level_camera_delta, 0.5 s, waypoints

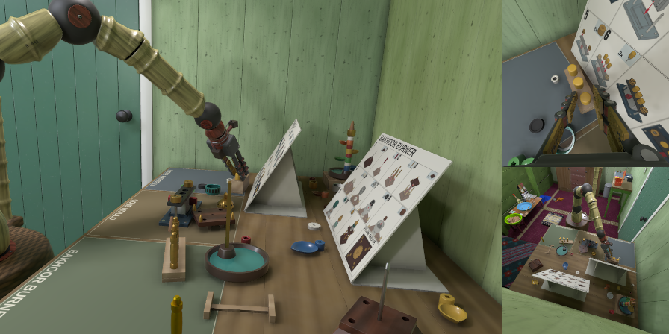R -29 297 1210, 35 75 56, 85 1 -53, 34. Base. Camera 374, 1 22 97, 100 -6 0

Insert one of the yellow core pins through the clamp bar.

R500500500499500501478 B500499500
